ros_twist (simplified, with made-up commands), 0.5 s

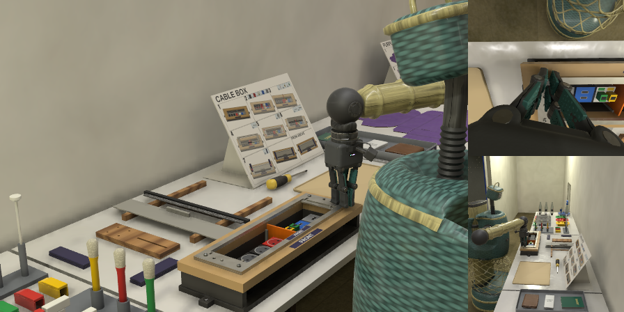R 467 -171 93, 0 0 -100, 2 100 0, 7. Base. Camera -621 964 698, 77 -57 -30, -60 -80 -2

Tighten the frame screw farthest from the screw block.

twist: {linear: {x: 0.010, y: 0.016, z: 0.000}, angular: {x: -0.03, y: 0.01, z: -1.93}}
gripper: {position: 0.000}
cmd_vel: {linear: {x: 0.000, y: 0.000}, angular: {z: 0.000}}
